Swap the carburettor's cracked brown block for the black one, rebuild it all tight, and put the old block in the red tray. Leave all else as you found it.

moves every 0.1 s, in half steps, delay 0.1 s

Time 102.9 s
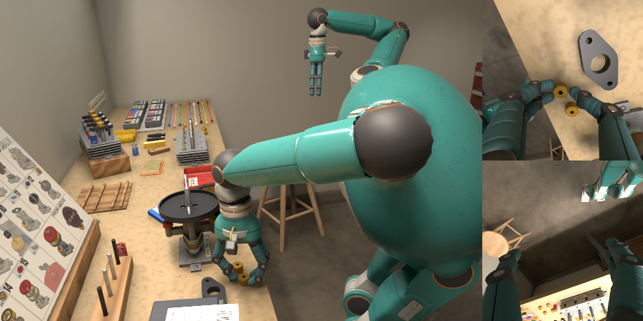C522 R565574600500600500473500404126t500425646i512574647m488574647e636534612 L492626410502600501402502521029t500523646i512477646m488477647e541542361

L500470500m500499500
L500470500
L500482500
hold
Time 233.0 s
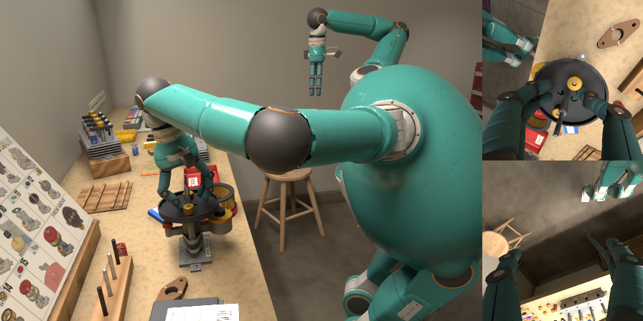C522 R565574600500600500473500404126t500425646i512574647m488574647e636534612 L466596438519598508413521455031t500525645i512476646m488477647e508545379

L477500452t500497500
L485500458t500502501
hold
hold
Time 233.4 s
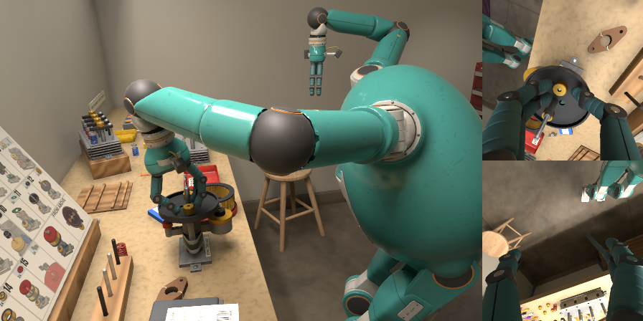C522 R565574599500600500473500404126t500425646i512574647m488574647e636534612 L463596431519598509413521456029t500523645i512476646m488477647e509545378

L500500502
L506500499t500501500
L528500489
L549500483
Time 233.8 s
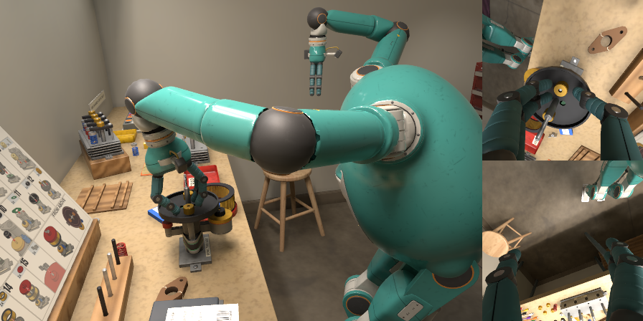C522 R565574600500600500473500404126t500425646i512574647m488574647e636534612 L466596430519598508413521456031t500524646i512476646m488477647e511545376

L535500499
L507500519
L488502526
L482500527
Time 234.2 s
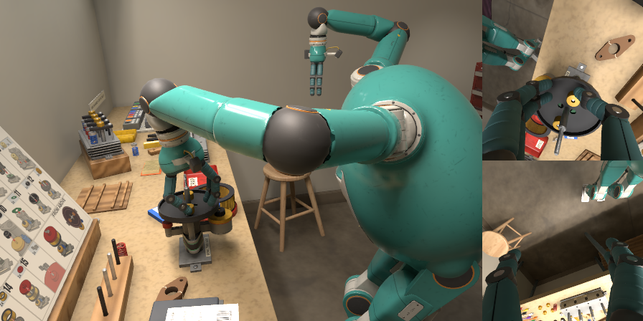C522 R565574599500600500474500404126t500425646i512574647m488574647e636534612 L470596430519598508413520454034t500527646i512476646m488477647e513544375

L488500532t500497499
L496500534t500494499
L496500532t500491498
L489500523t500489498
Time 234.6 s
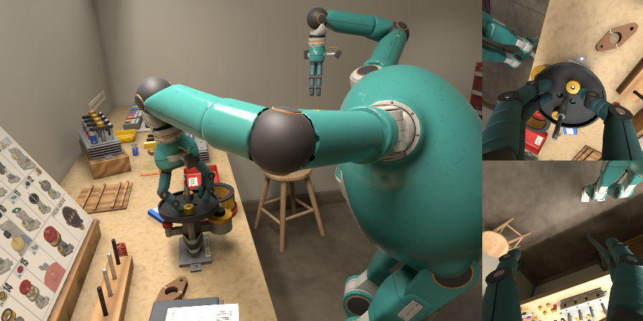C522 R565574600500600500473500404126t500425646i512574647m488574647e636534612 L467595437519598508413520455036t500530646i512476646m488477647e509545378

L482500486t500490498
L483500451t500497500
L514500449t500502501
L544500470
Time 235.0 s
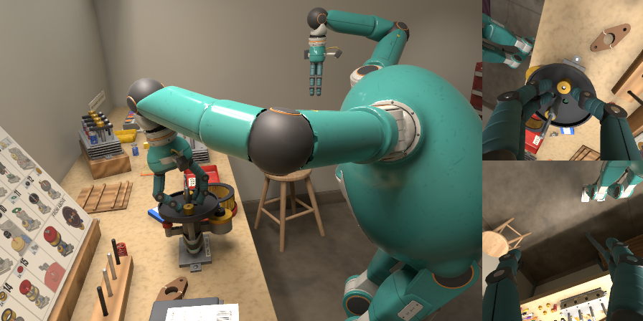C522 R565574600500600500473500404126t500425646i512574647m488574647e636534612 L466596430519598508413521456028t500522645i512476646m488477647e511545376

L535500499
L509500520
L490502525t500501500
L482500527
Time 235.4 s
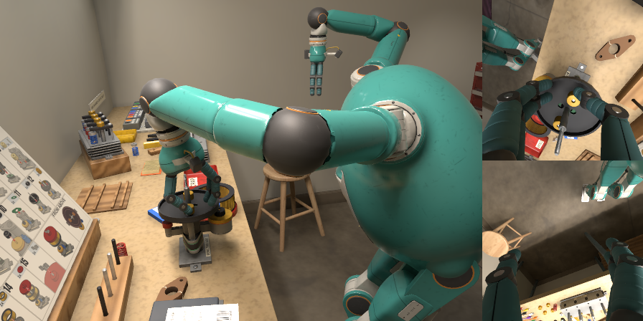C522 R565574599500600500474500404126t500425646i512574647m488574647e636534612 L470595430519598508413520454033t500527646i512476646m488477647e513545375

L488500532t500497499
L494502534t500494499e484494517
L494502534t500491498e480496520
L490500525t500489498
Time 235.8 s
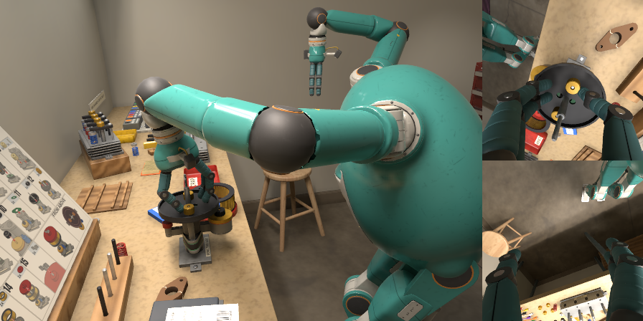C522 R565574600500600500473500404126t500425646i512574647m488574647e636534612 L467595437519598508413520455036t500530646i512476646m488477647e509544379

L482500486t500490498
L483500451t500497500
L514500449t500502501
L544500470
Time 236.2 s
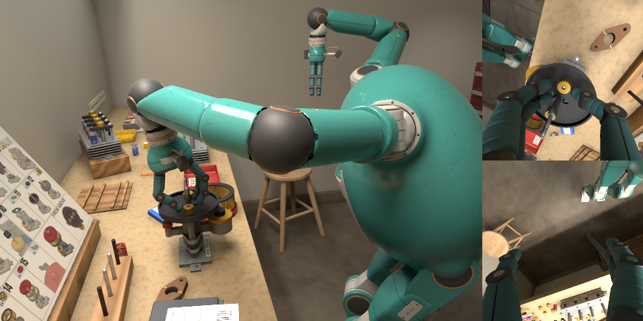C522 R565574600500600500473500404126t500425646i512574647m488574647e636534612 L466596430519598509413521455028t500522645i512476646m488477647e511544376

L535500499
L509500520
L490500525t500501500
L482500527
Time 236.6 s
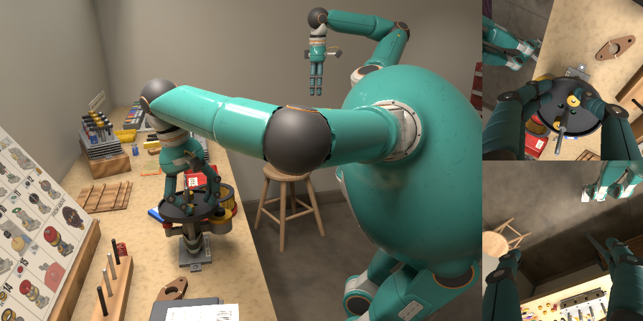C522 R565574599500600500474500404126t500425646i512574647m488574647e636534612 L470595430519598508413520454033t500527646i512476646m488477647e513544375

L486500533
L494500534t500494499
L494502534t500491498
L489502523t500489498
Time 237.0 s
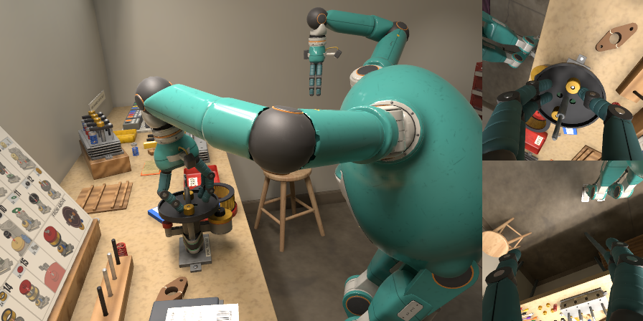C522 R565574600500600500473500404126t500425646i512574647m488574647e636534612 L467596437519598508413520455036t500530646i512476646m488477647e509545378

L482500486t500490498
L483500451t500497499
L514500451t500502500
L544500470t500503501
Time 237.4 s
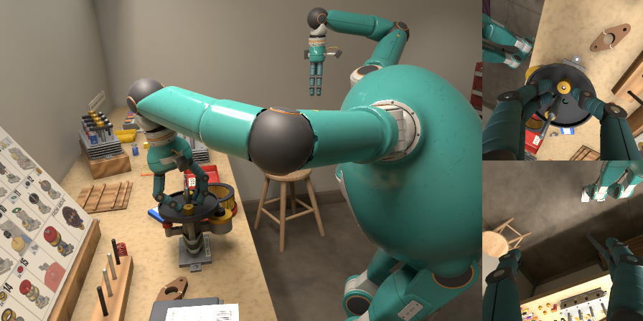C522 R565574600500600500473500404126t500425646i512574647m488574647e636534612 L466596430519598509413521456028t500522645i512476646m488477647e511545376

L535500499
L509500520
L490500525
L482500527
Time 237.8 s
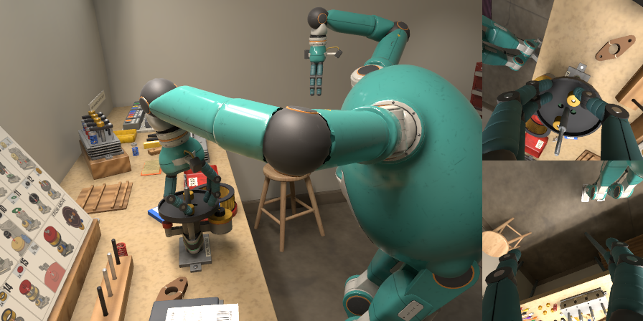C522 R565574599500600500474500404126t500425646i512574647m488574647e636534612 L470595430519598508413520454033t500527646i512476646m488477647e513544375

L486500533
L494500534t500494499
L494502534t500491498
L489502523t500489498
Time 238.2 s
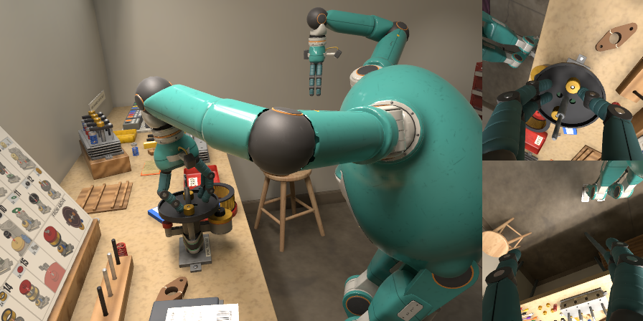C522 R565574600500600500473500404126t500425646i512574647m488574647e636534612 L467596437519598508413520455036t500529647i512476646m488477647e508545378

L484500486t500491498
L480500454t500498499
L486500460t500502500
hold
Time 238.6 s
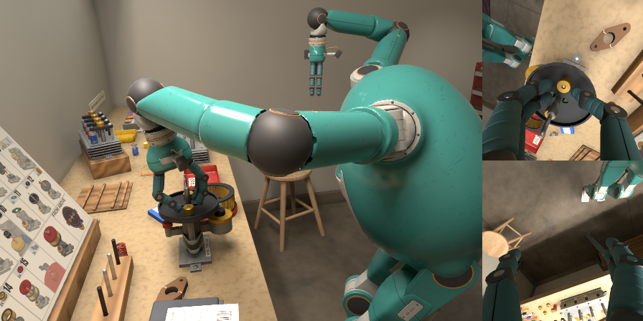C522 R565574600500600500473500404126t500425646i512574647m488574647e636534612 L463596431519598509413521455028t500522645i512476646m488477647e509546378

hold
hold
L529500491
L551500483
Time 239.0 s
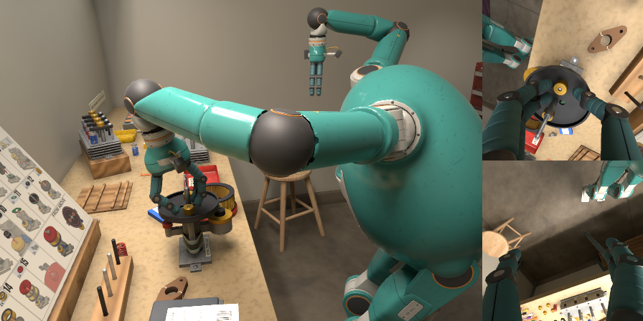C522 R565574600500600500473500404126t500425646i512574647m488574647e636534612 L466596430519598508413521456030t500524645i512476646m488477647e511545376

L538500496
L509500518e497492505
L488500526
L482500527
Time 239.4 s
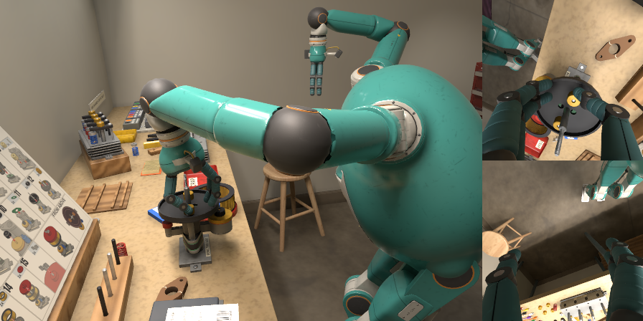C522 R565573599500600500474500404126t500425646i512574647m488574647e636534612 L470595430519598508413520454033t500527646i512476646m488477647e513544375

L488502532t500497500
L494500534
L494500534t500491499
L488500526t500489498
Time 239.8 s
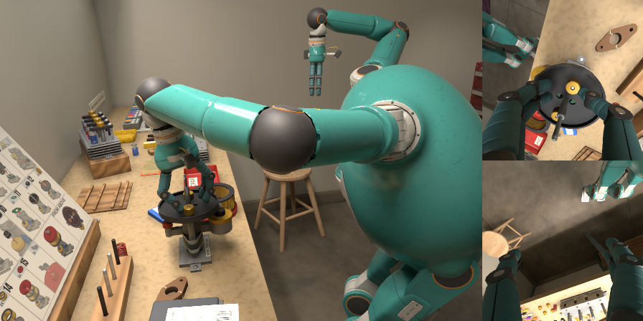C522 R565574600500600500473500404126t500425646i512574647m488574647e636534612 L467596436519598508413520455036t500530647i512476646m488477647e509545378

L482500488t500490498
L480500454499500504500t500496499
L493506463491500521500t500501500
L506512490482500536500t500503501
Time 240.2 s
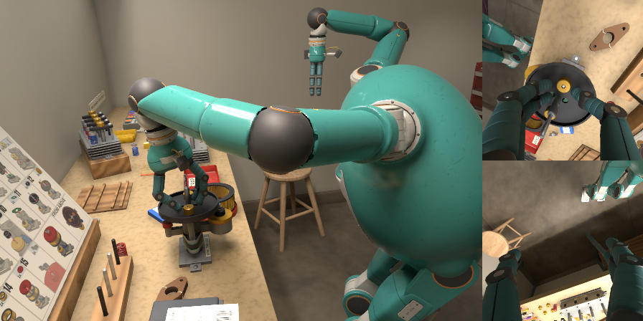C522 R565574599500600500473500404126t500425646i512574647m488574647e636534612 L464596431513599505412514455028t500522645i512476646m488477647e511544377

L507508504486500526500
L503502503494500510500
Lt500501500
hold
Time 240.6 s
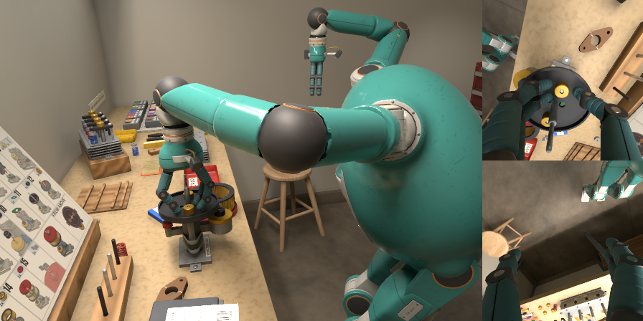C522 R565574600500600500473500404126t500425646i512574647m488574647e636534612 L464597432500600499411500455030t500524646i512476646m488477647e513544375

Lt500495500i500504500m500505500
Lm500506500
L500500500t500495500i500504500
Lt500495500i500504500m500506500
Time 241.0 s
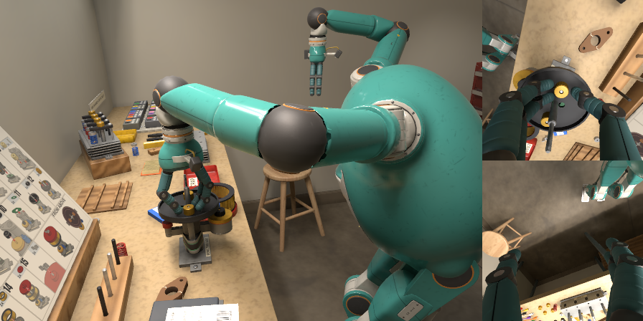C522 R565574600500600500473500404126t500425646i512574647m488574647e636534612 L464597432501600499411500455022t500520646i512480646m488482647e513544375

Lt500495500i500504500m500506500
Lt500495500i500504500m500506500
Lt500500499i500504500m500501499
Lt500500499i500505500
Lt500492497i500504498m500507497
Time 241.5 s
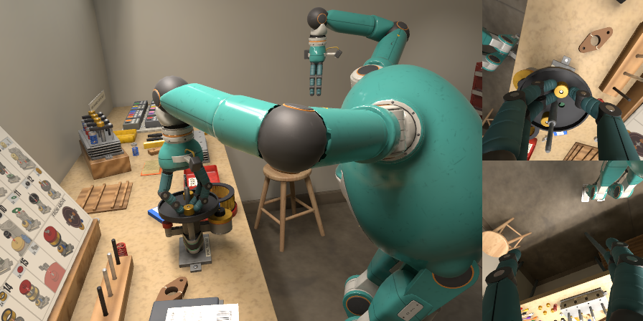C522 R565574600500600500473500404126t500425646i512574647m488574647e636534612 L464597431501600499411500455016t500518645i512484647m488484647e513544375

Lt500480492i500511495m500516494
L500500500500506500500t500475489i500515493m500520492
L500500500500532500500t500477489i500515494
L500498500500560500500
L502498500500572500500t500476488i500518493m500520492
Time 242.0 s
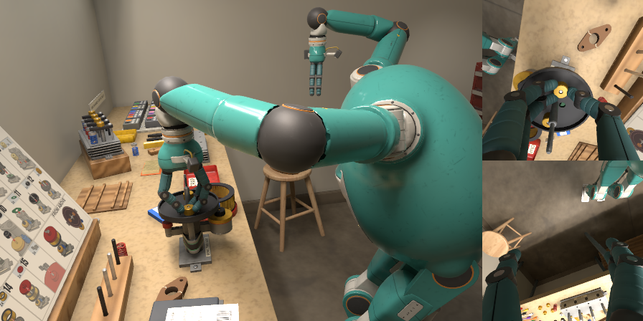C522 R565574600500600500473500404126t500425646i512574647m488574647e636534612 L464597432501600499405500470012t500514645i512485646m488487646e513544375

L502498500500574500500t500473485i500520491m500522490
L502500500500576500500t500470483i500522490m500524489
L500498500500576500500
L500498500500576500500e502496500
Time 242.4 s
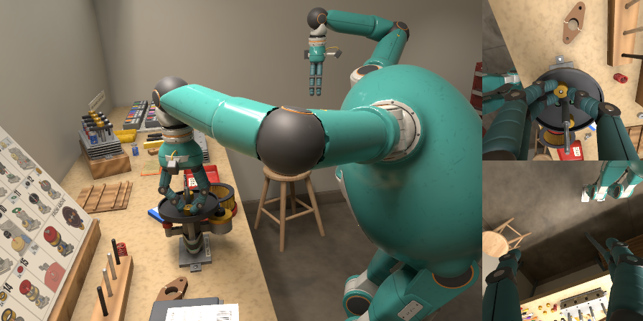C522 R565574600500600500473500404126t500425646i512574647m488574647e636534612 L464597432501600499403501525011t500514645i512485646m488488646e512545375

L500498498500570502500t500471483
L500498498500544502500
hold
hold
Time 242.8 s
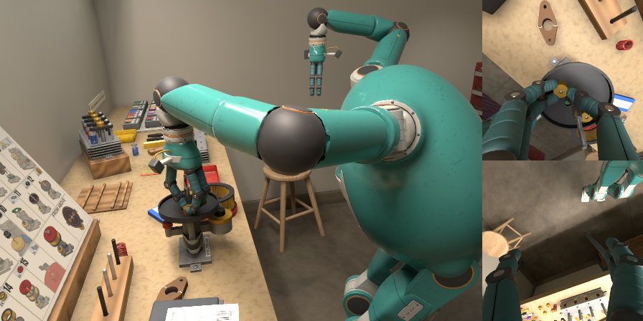C522 R565574600500600500473500404126t500425646i512574647m488574647e636534612 L465597432501600499421501561011t500514645i512485646m488488646e513544375

hold
Lt500484493i500512495m500512495
L499496496t500501500i500501500m500501500
Lt500502500i500499500m500499500
Lt500502500i500498500m500497500
L498498499t500502500i500496500m500496500
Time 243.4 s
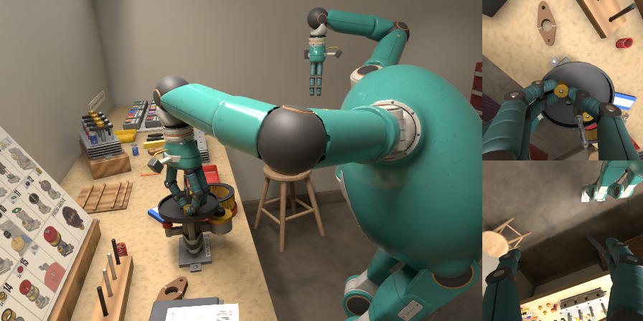C522 R565574600500600500473500404126t500425646i512574647m488574647e636534612 L465597432501600500421501562015t500517646i512483646m488487647e513544375

L498496499t500507500i500492500m500490500
L498488499t500508499i500493500m500489499
L500478500t500506500i500496500
L500472502m500497500
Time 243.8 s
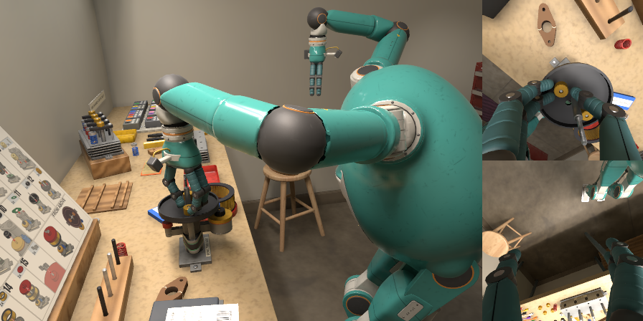C522 R565574600500600500473500404126t500425646i512574647m488574647e636534612 L464595432500600499421501561030t500524645i512476646m488477646e513544375

L500472502
L500484500
L500494500
hold
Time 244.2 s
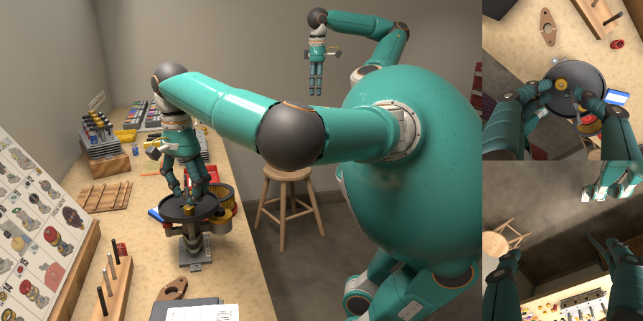C522 R565574600500600500473500404126t500425646i512574647m488574647e636534612 L464591432500600499421501561032t500525646i512476646m488476647e512543376

hold
L500478500t500504500i500496500m500496500
L500454500t500513500i500487500m500488500
L500436502t500521500i500479500m500480500
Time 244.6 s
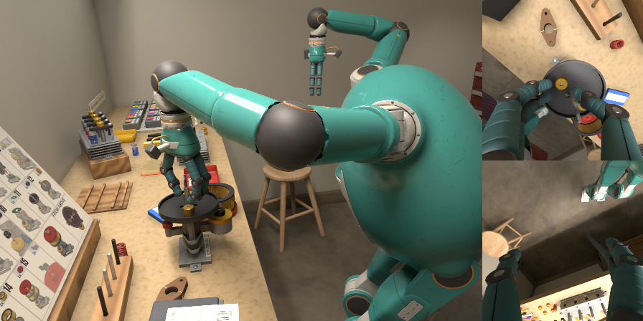C522 R565574600500600500473500404126t500425646i512574647m488574647e636534612 L464587432500600499421500561035t500527646i512474646m488474647e512542376

L501432506t500526500i500474500m500474500
L504448524t500527500i500472500m500472500
L509474549t500529500i500472500m500471500
L510500580t500523500i500479500m500479500e461494543
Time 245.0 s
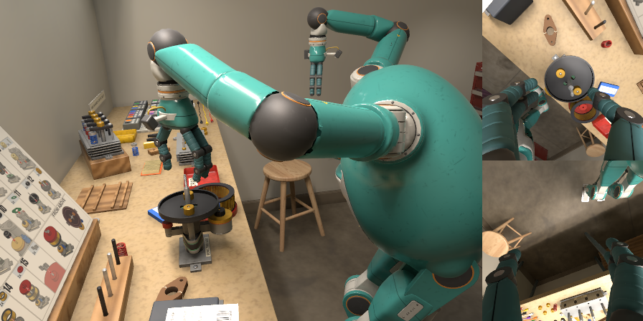C522 R565574600500600500473500404126t500425646i512574647m488574647e636534612 L465575436500600499421500561094t500556646i512445647m488445648e508540381

L514522604t500514499i500485499m500485499e454498553
L517540613t500507499m500493499e448506563
L515550614t500502499e446516570
L516560610e450518573
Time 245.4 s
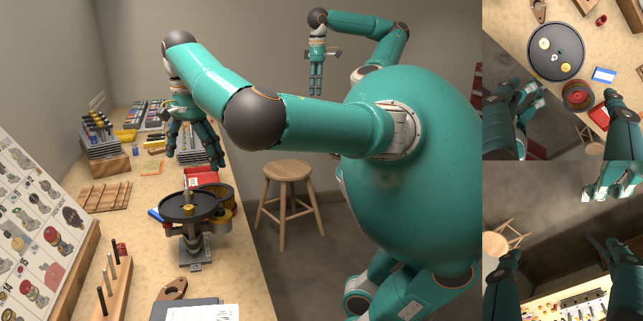C522 R565574600500600500473500404126t500425646i512574647m488574647e636534612 L468581458500600499421501561126t500575646i512426646m488426647e497541395

L514568604500498498500
L511572592
L510574578
L508566554
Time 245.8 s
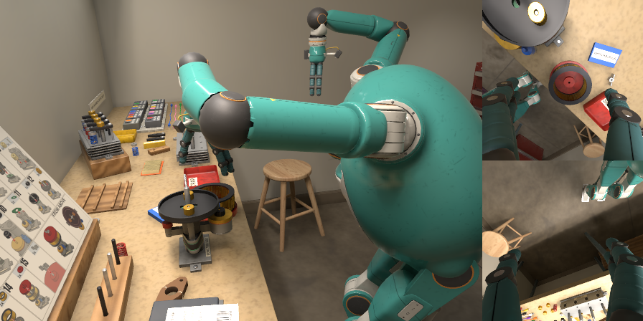C522 R565574600500600500473500404126t500425646i512574647m488574647e636534612 L471596480501600498421502561126t500575645i512425646m488426647e488547410

L506554531
L502536514
L501522504
L500510500
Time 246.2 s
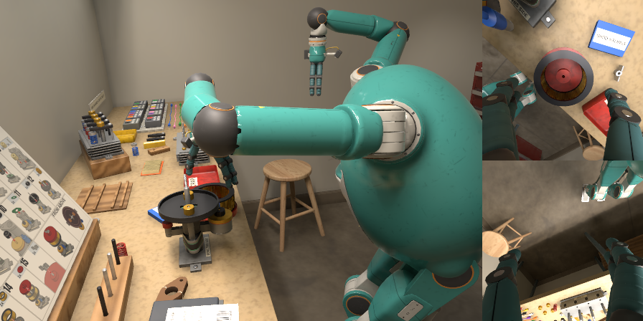C522 R565574600500600500473500404126t500425646i512574647m488574647e636534612 L472606486501600498421502561126t500575645i512425646m488426647e486551413

hold
hold
hold
L500518502
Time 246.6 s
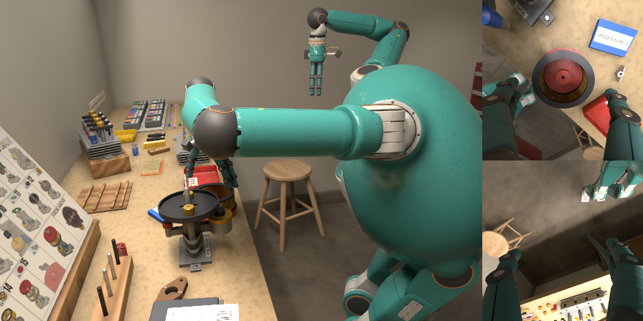C522 R565574600500600500473500404126t500425646i512574647m488574647e636534612 L472607486501600499421501561126t500575645i512425646m488426647e486552413

L499536504
L499544502
L498540500
L500532500
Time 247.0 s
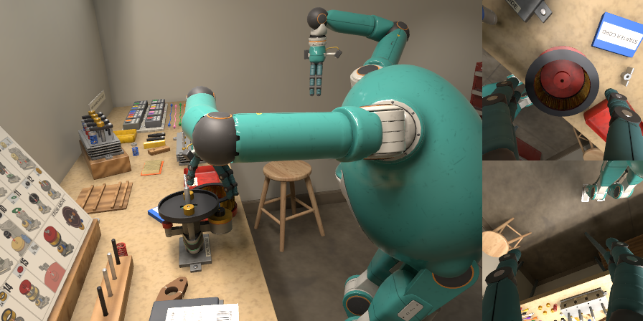C522 R565574600500600500473500404126t500425646i512574647m488574647e636534612 L472615487501600499421501561126t500575645i512425646m488426647e485556413

L500520500
hold
hold
L500500500
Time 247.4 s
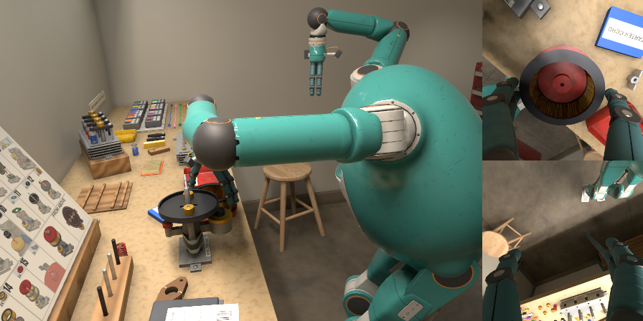C522 R565574600500600500473500404126t500425646i512574647m488574647e636534612 L472618487501600499421501561126t500575645i512426646m488427647e485557414

hold
Lt500495500i500504500m500505500
Lt500487500i500512500m500512500
Li500512500m500512500
Lt500496501i500500501m500499500
Lt500498503i500499502m500500502
Lt500494504i500503503m500504503
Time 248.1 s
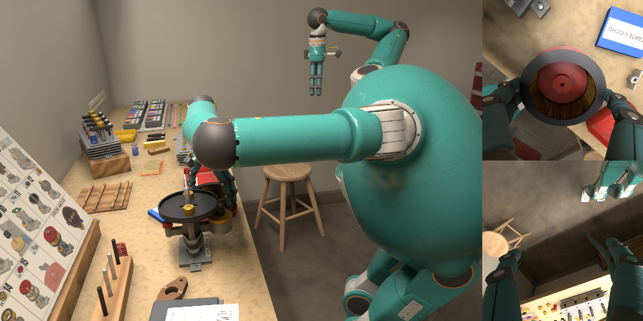C522 R565574600500600500473500404126t500425646i512574647m488574647e636534612 L472618487501600499421501561120t500568646i512431647m488430647e485557413

L500498500i500506502m500508503
L500488500t500493501i500507501m500508502
L500474500
L500458500i500505501
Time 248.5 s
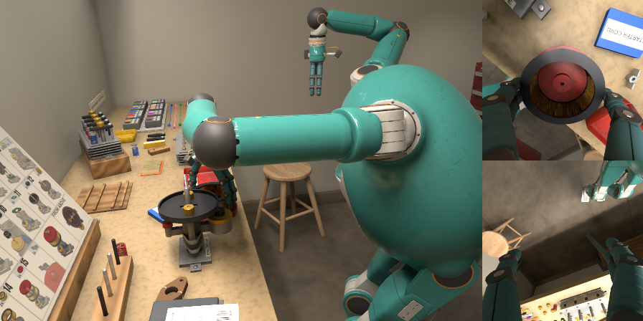C522 R565574600500600500473500404126t500425646i512574647m488574647e636534612 L472615487501600499421501561118t500568646i512433648m488433648e485556413

L501446498t500492502e505470495
L500432494e507464494
L499422490e509460494
L495412481
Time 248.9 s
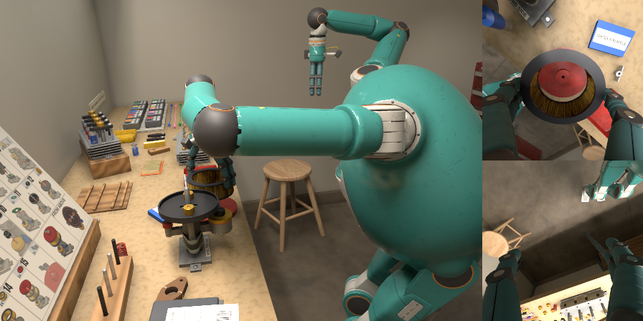C522 R565574600500600500473500404126t500425646i512574647m488574647e636534612 L472601485500600499421501561118t500568646i512433647m488432648e487549413

L494406469500500500500
L493406456
L491412442
L488422429
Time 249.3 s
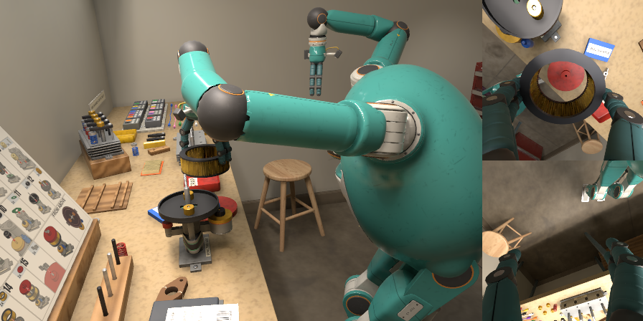C522 R565574600500600500473500404126t500425646i512574647m488574647e636534612 L470581476500600499421501561118t500568646i512433647m488432648e491540407

L484432420e535466450
L483448411e541466444
L482460406e543478442
L482476406
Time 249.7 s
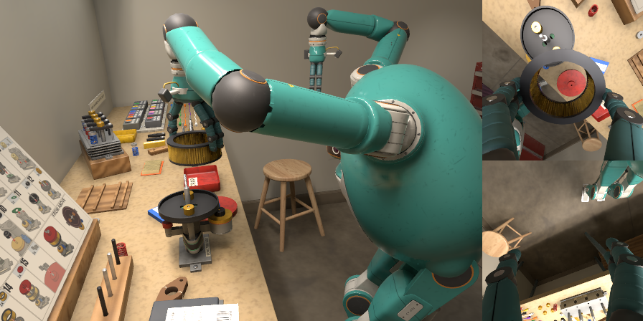C522 R565574600500600500473500404126t500425646i512574647m488574647e636534612 L466569457501600499420501561118t500568646i512433647m488432648e499534395

L483490411
L486508429
L490522451
L494542477
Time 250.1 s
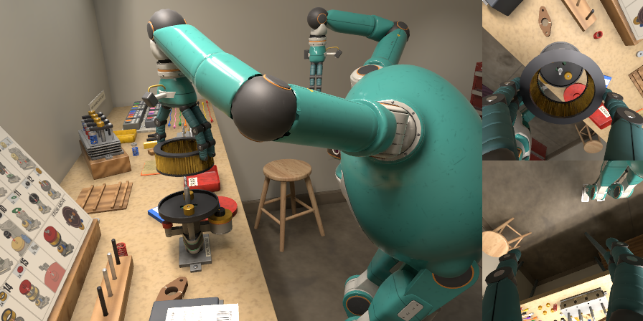C522 R565574600500600500473500404126t500425646i512574647m488574647e636534612 L463570441501600499420501561118t500568646i512433647m488432648e506536385

L499556494
L500556500
L500546500
L500532500
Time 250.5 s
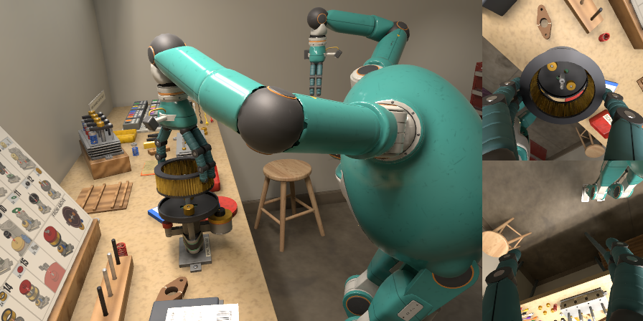C522 R565574600500600500473500404126t500425646i512574647m488574647e636534612 L463581440501600499421501561118t500568646i512433647m488432648e507540382

L500518500
L500508500
hold
hold
